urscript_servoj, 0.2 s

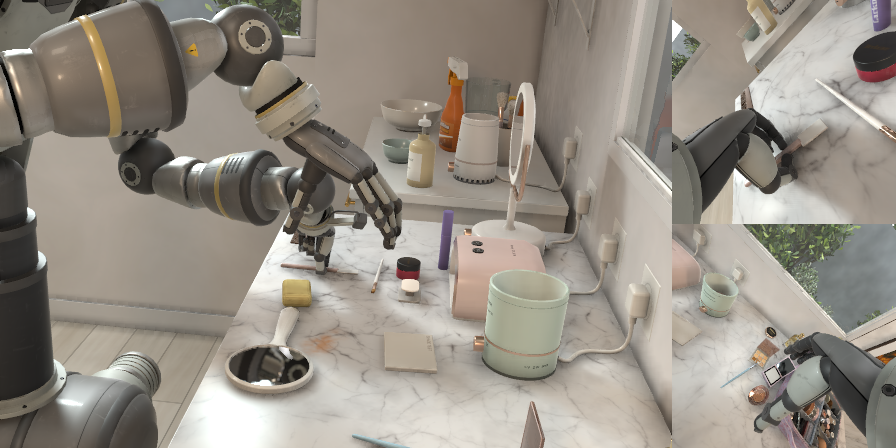R joints 62 67 -47 108 57 -70 36, 596 -333 265, 0 0 -100, 100 0 0, 81, tips 13 -10 103, 18 89 104, 3 90 105, -11 90 102, -24 88 86. L joints 26 -1 -20 82 -33 -108 101, 526 172 -2, 0 0 -100, 0 -100 0, 2, tips 14 -28 90, 15 -47 91, 5 -38 54, -8 -35 48, -18 -35 44. Torso joints 253. Camera 663 -1087 545, -9 94 -34, 99 11 5
servoj([1.0740, 1.1656, -0.8274, 1.8792, 0.9968, -1.2201, 0.6333]) # right
rq_move(0) # right
set_thumb([0.013, -0.010, 0.103]) # right
set_index([0.018, 0.089, 0.104]) # right
set_middle([0.003, 0.090, 0.105]) # right
set_ring([-0.011, 0.090, 0.102]) # right
set_little([-0.024, 0.088, 0.086]) # right
servoj([0.4587, -0.0248, -0.3414, 1.4368, -0.5698, -1.8926, 1.7630]) # left
rq_move(249) # left
set_thumb([0.014, -0.028, 0.090]) # left
set_index([0.015, -0.047, 0.091]) # left
set_middle([0.005, -0.038, 0.054]) # left
set_ring([-0.008, -0.035, 0.048]) # left
set_little([-0.018, -0.035, 0.044]) # left
set_torso([0.253])

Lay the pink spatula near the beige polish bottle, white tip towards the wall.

servoj([0.4585, -0.0249, -0.3413, 1.4359, -0.5694, -1.8918, 1.7630]) # left
rq_move(244) # left
set_thumb([0.014, -0.027, 0.090]) # left
set_index([0.015, -0.049, 0.091]) # left
set_little([-0.017, -0.034, 0.045]) # left
